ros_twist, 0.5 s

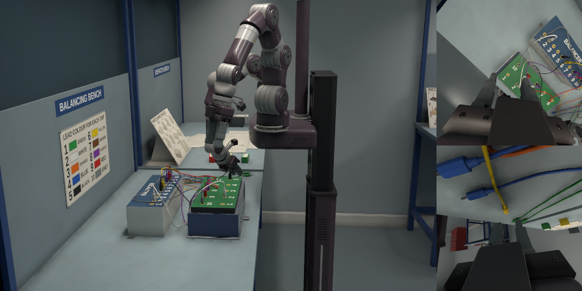R 217 -146 53, -39 -60 -69, 84 -54 -1, 26. L 247 445 338, 21 14 -97, 58 -82 1, 50. Base. Camera 59 1917 696, 11 -96 -24, -99 -11 -2

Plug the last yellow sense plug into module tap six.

right_twist: {linear: {x: -0.004, y: 0.002, z: -0.058}, angular: {x: -0.14, y: 0.06, z: 0.40}}
right_gripper: {position: 0.026}
left_twist: {linear: {x: 0.000, y: 0.000, z: 0.000}, angular: {x: 0.00, y: 0.00, z: 0.00}}
left_gripper: {position: 0.050}
cmd_vel: {linear: {x: 0.000, y: 0.000}, angular: {z: 0.000}}
